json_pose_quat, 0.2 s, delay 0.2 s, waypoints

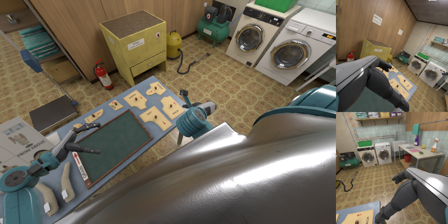R 292 -311 328, 67 -18 -72, -33 -94 -8, 96, tips 15 -12 123, 21 106 124, 4 106 125. L 371 127 308, -20 -88 -42, -97 24 -3, 96, tips 15 12 123, 21 -106 124, 4 -106 125. Base. Head -30 58. Camera 76 -34 786, 46 -26 -85, -50 -87 0
{"right": {"position": [0.292, -0.311, 0.328], "rotation": [0.028, 0.912, -0.169, 0.372], "gripper": 0.096, "thumb": [0.015, -0.012, 0.123], "index": [0.021, 0.106, 0.124], "middle": [0.004, 0.106, 0.125]}, "left": {"position": [0.371, 0.127, 0.308], "rotation": [0.415, 0.514, -0.668, 0.343], "gripper": 0.096, "thumb": [0.015, 0.012, 0.123], "index": [0.021, -0.106, 0.124], "middle": [0.004, -0.106, 0.125]}, "base": [0.000, 0.000, 0.000], "head": [-0.522, 1.012]}

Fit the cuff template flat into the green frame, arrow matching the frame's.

{"right": {"position": [0.292, -0.312, 0.327], "rotation": [0.029, 0.912, -0.169, 0.372]}, "left": {"rotation": [0.414, 0.514, -0.668, 0.343]}, "base": [0.026, 0.042, -0.216]}
